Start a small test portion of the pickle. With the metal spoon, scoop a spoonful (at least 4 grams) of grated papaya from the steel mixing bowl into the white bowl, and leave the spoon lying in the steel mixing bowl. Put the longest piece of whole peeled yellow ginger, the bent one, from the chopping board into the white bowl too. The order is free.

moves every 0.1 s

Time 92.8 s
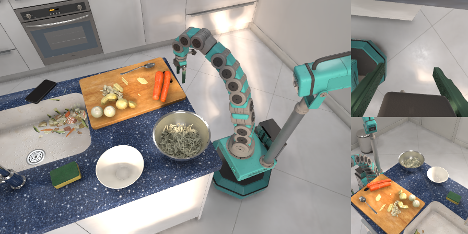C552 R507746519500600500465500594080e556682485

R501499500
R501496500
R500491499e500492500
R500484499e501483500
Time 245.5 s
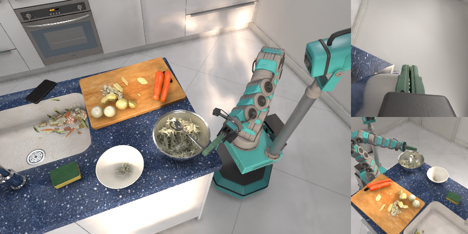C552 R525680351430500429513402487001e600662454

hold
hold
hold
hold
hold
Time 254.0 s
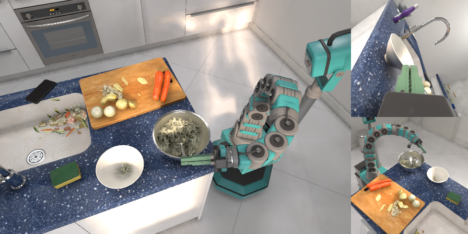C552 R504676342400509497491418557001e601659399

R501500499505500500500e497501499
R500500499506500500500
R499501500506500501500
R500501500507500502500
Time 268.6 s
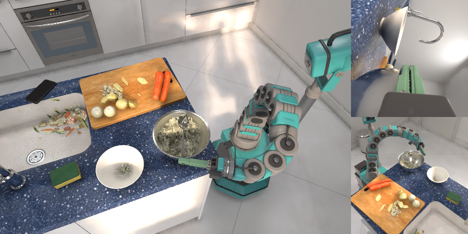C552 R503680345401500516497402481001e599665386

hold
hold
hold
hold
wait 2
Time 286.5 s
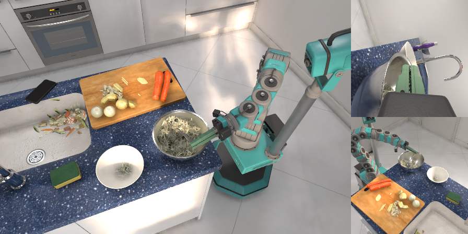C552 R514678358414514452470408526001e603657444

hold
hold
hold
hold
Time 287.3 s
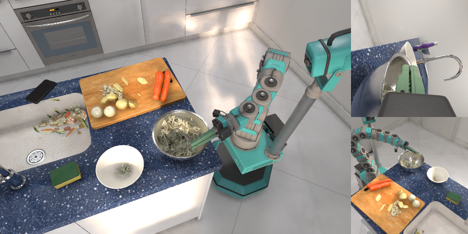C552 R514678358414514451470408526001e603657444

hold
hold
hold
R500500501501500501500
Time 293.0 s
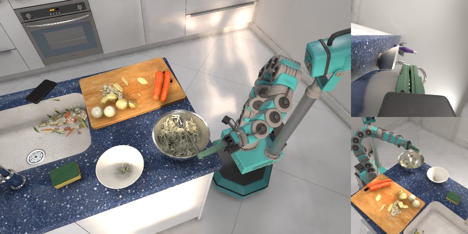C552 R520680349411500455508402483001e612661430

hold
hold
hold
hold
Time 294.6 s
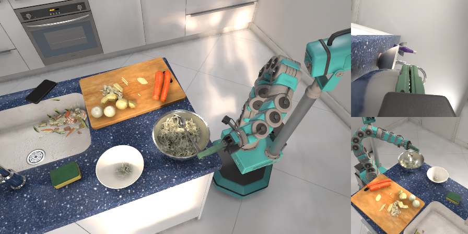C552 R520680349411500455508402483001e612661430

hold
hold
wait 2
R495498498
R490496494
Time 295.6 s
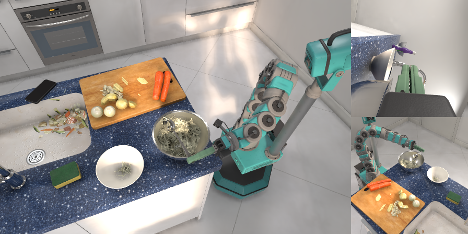C552 R508676341410501456507402483001e603659421

R461486475
R461489474499500500500
R462492474e466503471
R462497473498500501500e465506470
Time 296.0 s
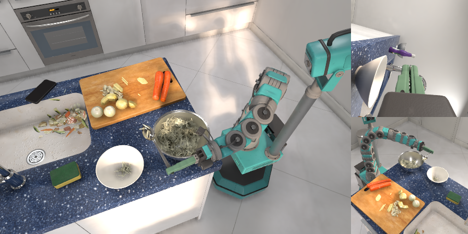C552 R491672329410502457506402483001e589658408

R462501473
R462503473498500501500
R466503475495500499500
R471499477489500497500
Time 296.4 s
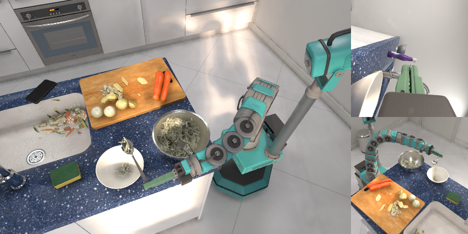C552 R474673317409502458504401487001e574663395

R481493483481500493500
R489486489472500489500
R495479500464500485500e488499503
R496474509459500483500
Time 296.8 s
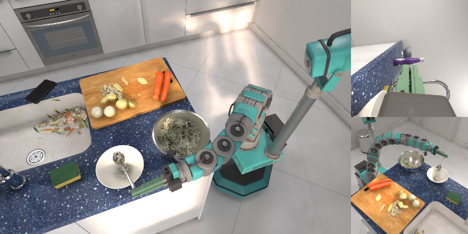C552 R468669312409501458487404525001e567664392

R492470521456500481500
R488469530456500480500
R484471540455500480500
R480474549455500480500e483494542
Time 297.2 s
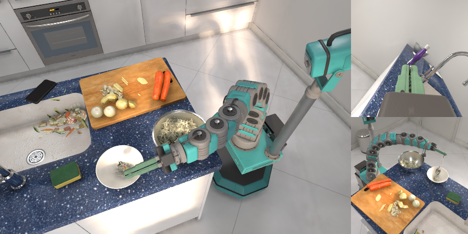C552 R462657324409501458463448577001e562660404

R475483557455500480500e479499549
R472491561455501480500e479503551
R472500564455501480500e479508553
R473510562456500480500e478514553
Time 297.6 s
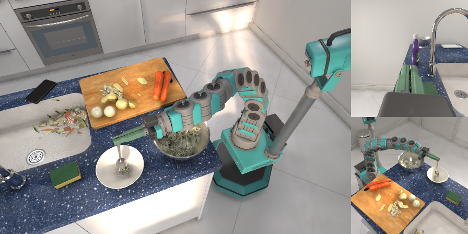C552 R450653350409500458459521589001e553661426

R476515555461500482500e480519549
R481517545467500484500e481522540
R487514530477500489500
R493507519486500494500
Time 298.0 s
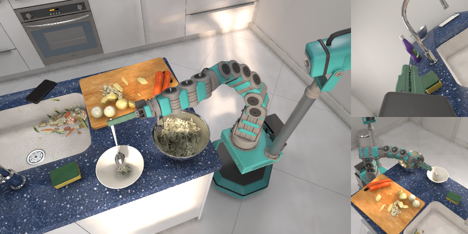C552 R442660369410500457469569566001e545670444

R497503509494501497500
hold
hold
R501499500501500500500
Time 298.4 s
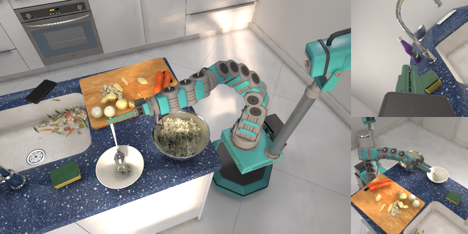C552 R441661371409500458471573562001e544671446

R503496495505500502500
R507492486511500505500
R514485472520500509500
R520480460529500514500
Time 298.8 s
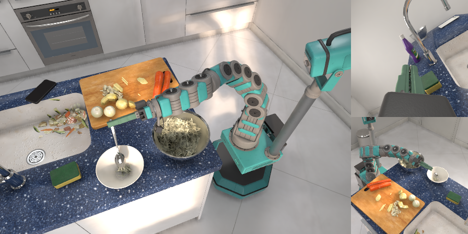C552 R443657365409501458467559574001e547666439

R525477450537499518500
R526480444542499519500
R527487443543500520500
R526495447542500521500e517496452
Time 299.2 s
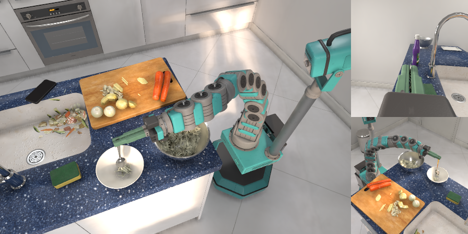C552 R454650341409501458458496591001e557659417

R526505451541500519500e515501457
R528509457541501518500e519502461
R534512469540503516500e525500468
R540514483539505513500
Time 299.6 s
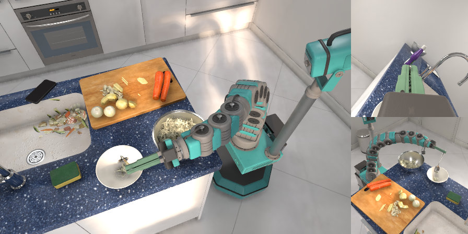C552 R467654322408502461469434568001e565659401

R548512500535508510500
R552512514530511507500
R554512524521513503500
R553512530511513500500e543497503
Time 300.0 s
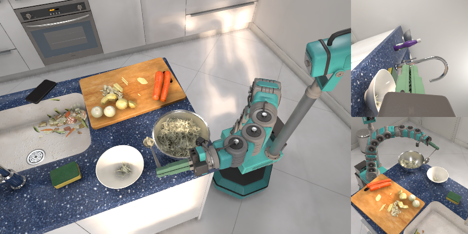C552 R489661325403506476486407535001e585657398

R546509532502513499500e536498506
R538509529497512498500
R527506522496509497500
R517503515497506498500
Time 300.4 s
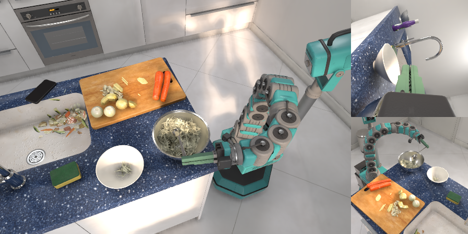C552 R506664337401507490490407536001e598656401

R508501508
hold
hold
hold
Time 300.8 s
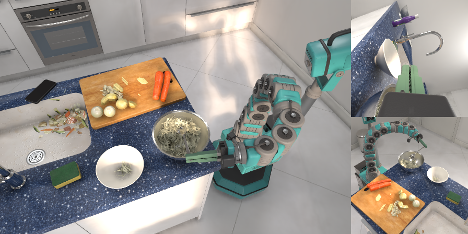C552 R508665339401507493490408538001e600656401

hold
hold
hold
hold
hold
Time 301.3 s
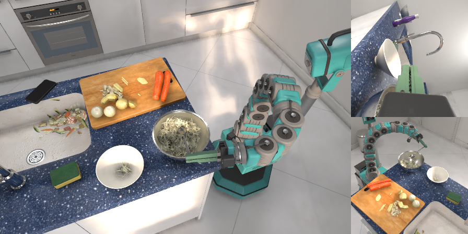C552 R508665339401508493490408538001e600656401

hold
hold
hold
hold
hold
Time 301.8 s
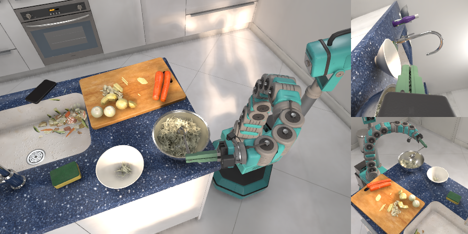C552 R508665339401508493490408538001e600656401

hold
hold
hold
hold
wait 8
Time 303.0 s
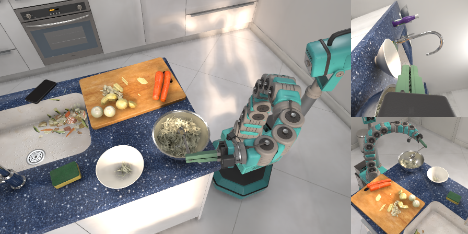C552 R508665339401508493490408538001e600656401

hold
hold
hold
hold
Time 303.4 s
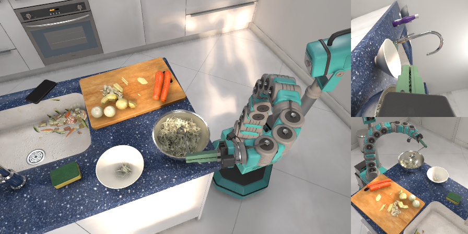C552 R508665339401508493490408538001e600656401

hold
hold
hold
hold
hold
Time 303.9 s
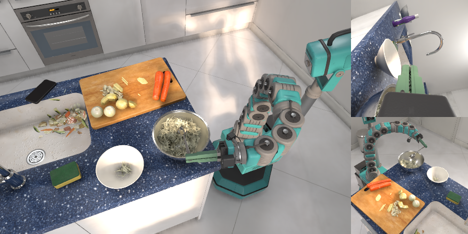C552 R508665339401508493490408538001e600656401

hold
hold
hold
hold
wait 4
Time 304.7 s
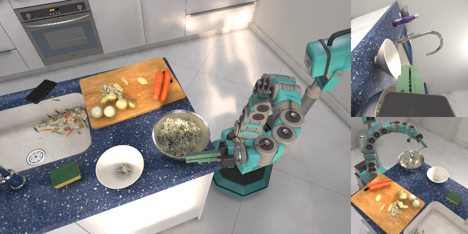C552 R508665339401508493490408538001e600656401

hold
hold
R500502503498500500500
R499506506495500499500
R498511509492500498500
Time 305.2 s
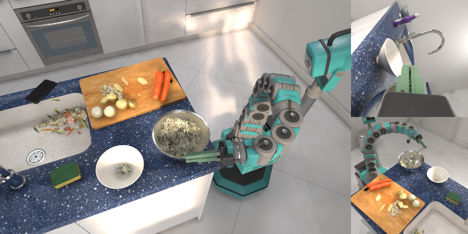C552 R508667340401508493489410543001e600656402

R498515511489500497500
R498517512487500497500
R498518512488501498500e498503509
R498516508492500498500
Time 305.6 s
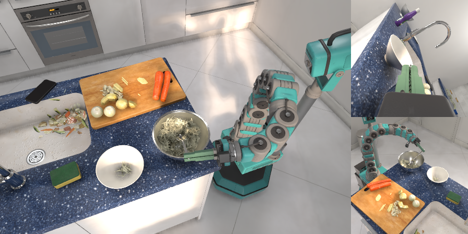C552 R507675345401509491487419558001e600657406

R499511504495500498500
R500506503
R500504501
hold
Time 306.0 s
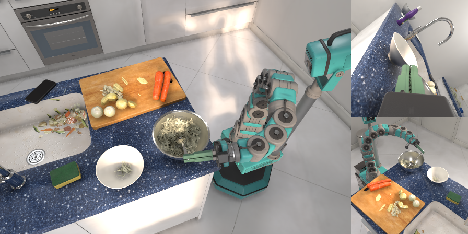C552 R507678345401510491486421560001e600658407

R500500501
hold
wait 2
R500500501500500500523
hold
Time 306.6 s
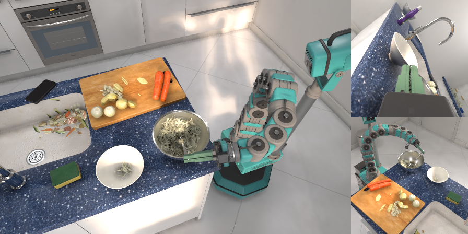C552 R507678345401511491486421560001e600658407

hold
hold
R500499501
hold
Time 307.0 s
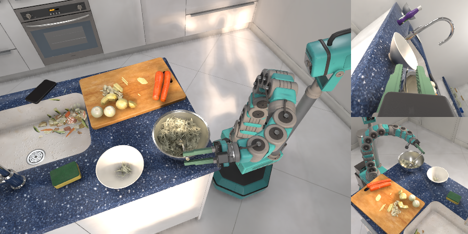C552 R507678345401511491486421560024e600658407

hold
hold
hold
hold
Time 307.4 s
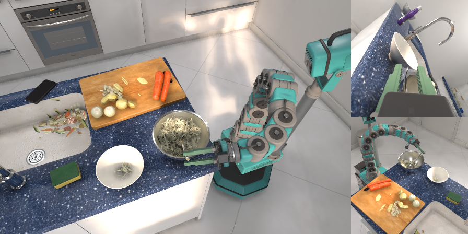C552 R507678345401511491486421560024e600658407

hold
hold
hold
hold
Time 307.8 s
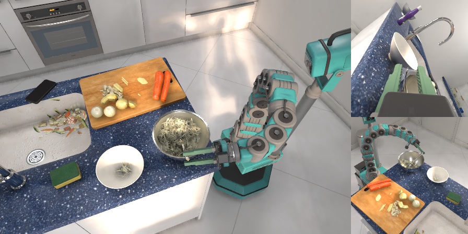C552 R507678345401511491486421560024e600658407

hold
hold
hold
hold
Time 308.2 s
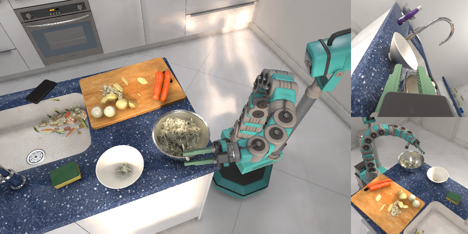C552 R507678345401511491486421560024e600658407

hold
hold
R503499502
R508498502499500500500
